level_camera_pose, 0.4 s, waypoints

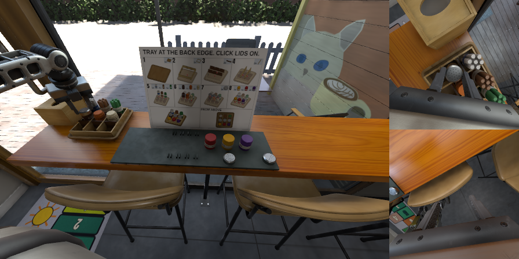R 510 228 159, 0 100 0, 96 0 -30, 70. L -449 326 474, -18 97 19, 74 0 68, 39. Base. Head 17 43. Camera 411, 0 68 73, 100 0 0
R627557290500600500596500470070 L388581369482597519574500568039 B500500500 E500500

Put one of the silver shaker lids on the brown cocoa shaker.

L388585369482597519573500568000 E499500
